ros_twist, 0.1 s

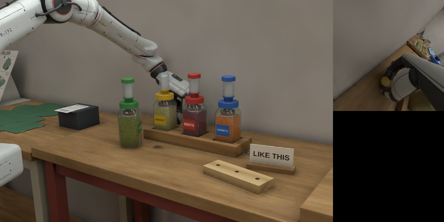R 735 -382 21, 2 -2 -100, -9 -100 1, 35, tips 23 39 176, 34 96 178, 9 95 177, -14 58 89, -30 57 80. Base. Camera -568 -695 393, 93 27 -24, 27 -96 -3

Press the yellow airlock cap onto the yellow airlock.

twist: {linear: {x: -0.003, y: 0.002, z: 0.022}, angular: {x: 0.00, y: 0.00, z: 0.00}}
gripper: {position: 0.019}
thumb: {thumb_x: 0.000, thumb_y: 0.000, thumb_z: 0.000}
index: {index_x: 0.000, index_y: -0.013, index_z: -0.003}
middle: {middle_x: 0.000, middle_y: 0.000, middle_z: 0.000}
ring: {ring_x: 0.000, ring_y: 0.005, ring_z: -0.010}
little: {little_x: 0.000, little_y: 0.005, little_z: -0.010}
cmd_vel: {linear: {x: 0.000, y: 0.000}, angular: {z: 0.00}}
